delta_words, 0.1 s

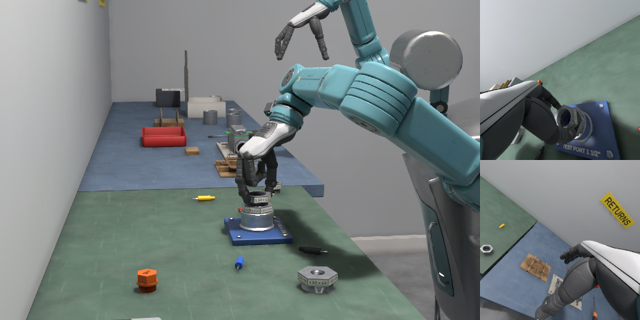R 162 89 1779, 0 100 0, -100 0 5, 96, tips 15 -12 123, 21 106 124, 4 106 125. L 33 319 1236, 0 100 0, 73 0 69, 28, tips 16 -16 124, 14 -73 125, 7 -45 63. Base. Camera 397, 0 20 98, 100 0 0

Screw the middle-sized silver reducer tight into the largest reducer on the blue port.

R right 0t500500500 L left 1 tipaway 1 cw 22 close 15t499489499i502512498m500500501 B500500500
